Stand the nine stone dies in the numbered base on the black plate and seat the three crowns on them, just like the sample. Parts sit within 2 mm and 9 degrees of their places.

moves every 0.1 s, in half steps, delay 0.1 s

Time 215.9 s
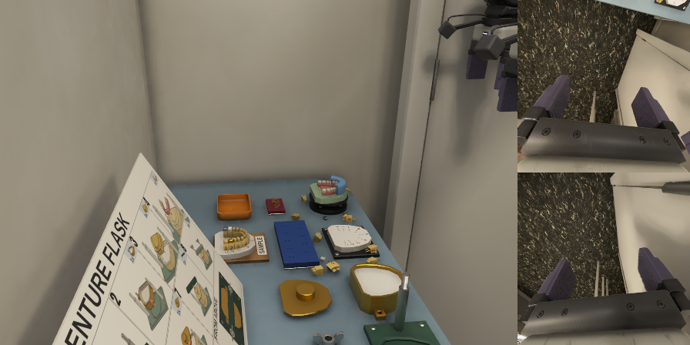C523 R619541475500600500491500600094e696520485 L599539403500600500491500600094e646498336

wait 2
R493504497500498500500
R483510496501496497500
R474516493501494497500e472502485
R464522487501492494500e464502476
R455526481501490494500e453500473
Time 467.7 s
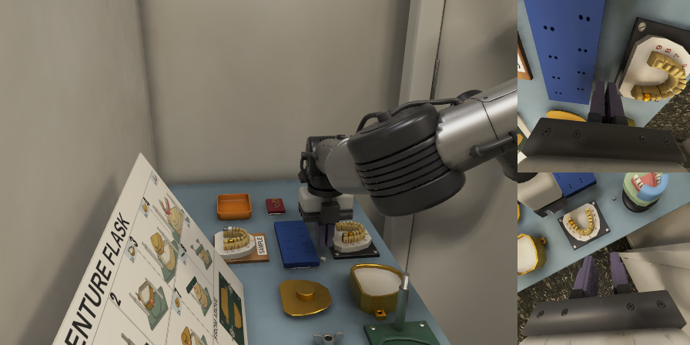C523 R573586451448582525524485596022e661587473 L533612439501600499599499510004e541538363

L500524500
L500524500
L502520499
L499514498
L499510498
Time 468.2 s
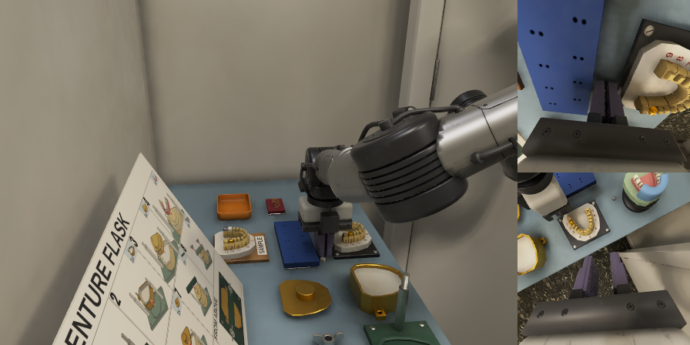C523 R573586451448582525524485596022e661587473 L533617439501600499600499510004e543541365

L502506499
L502504496
L502504492
L502504485
L503504475
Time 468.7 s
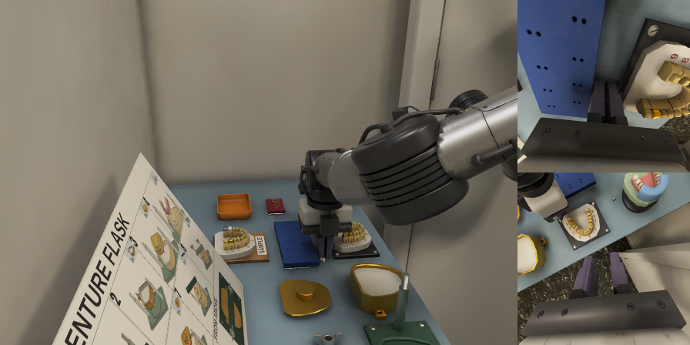C523 R573586451448582525524485596022e661587473 L533619439501600499600500510004e543541364

L503502467
L503502467
L503502467
L505502466e495492473
L504502465
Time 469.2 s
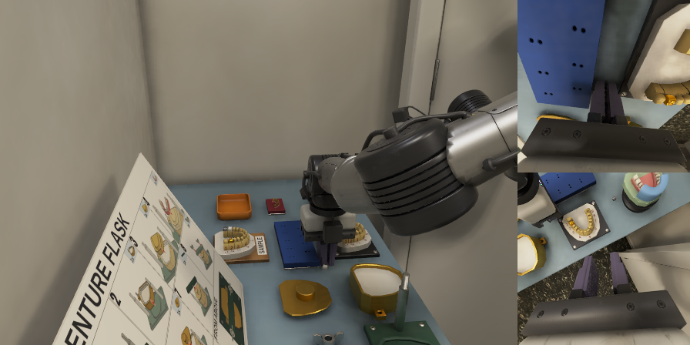C523 R573586451448582525524485596022e661587473 L533619432501600499600499510004e542541358

L503502467
L504502472
L503502479
L500498488
L501492497
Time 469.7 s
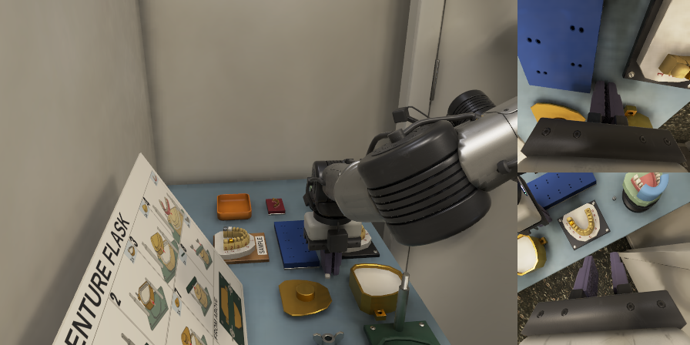C523 R573586451448582525524485596022e660587473 L534619425501600499600499510004e542539351

L499482503
L498474501500500500513
L499472491
L502474480
L501486483
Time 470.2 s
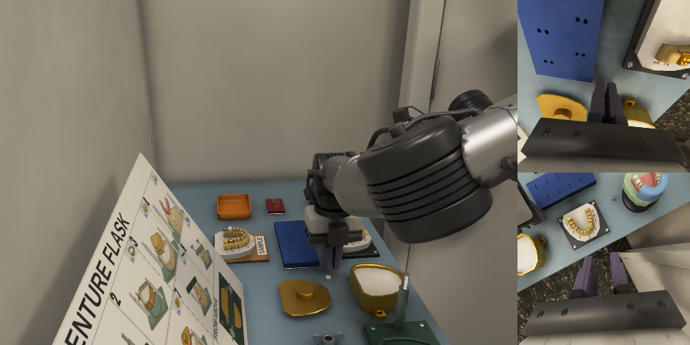C523 R573586451448582525524485596022e660587473 L534614424501600499600499510004e541537349

hold
L501500502
hold
hold
hold
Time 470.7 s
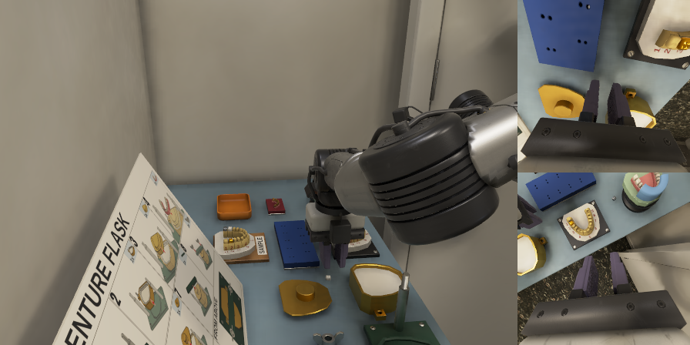C523 R573586451448582525524485596022e660587473 L534612422501600499600499510017e541536346

hold
L498504497500516500500
L496508493500530500500
L496510493500532500500
L497510495500526500500
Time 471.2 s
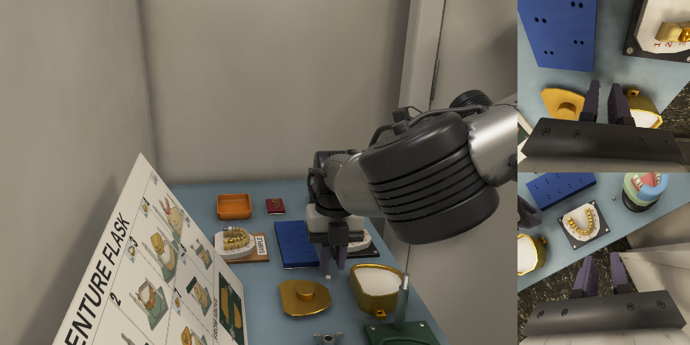C523 R573586451448582525524485596022e660587473 L534613421501600499600499499017e541536346

L498514497500514500500
L499518498
L500518500
L502516499
L500514500
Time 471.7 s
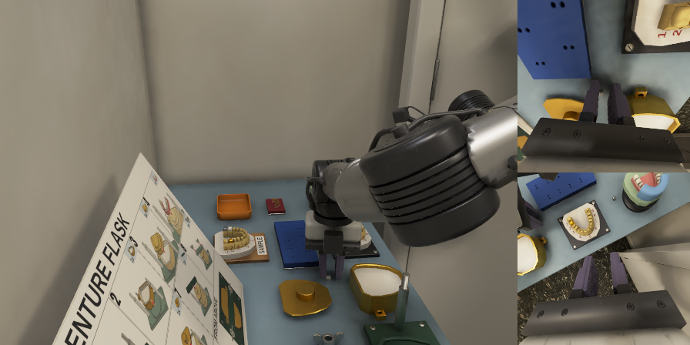C523 R573586451448582525524485596022e660587473 L534617420501600498599499487017e541537347

L500512500
hold
hold
L501504502499502498489
hold
L503504501500500500500
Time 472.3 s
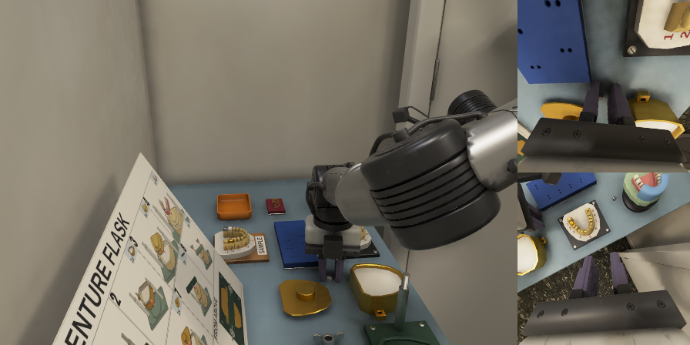C523 R573586451448582525524486596022e660587473 L533619420501600498599499487017e541538347

hold
hold
hold
hold
hold
R521514515490514504500 L504486500
